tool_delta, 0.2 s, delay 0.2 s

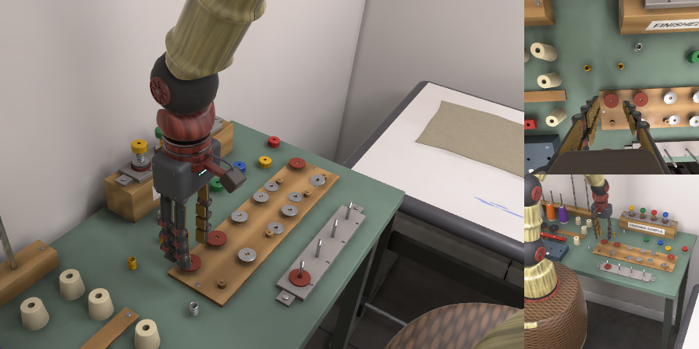R -73 558 548, 1 100 0, 55 0 84, 46. Camera 623, 4 60 80, 100 -7 0

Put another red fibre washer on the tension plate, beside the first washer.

R500499525
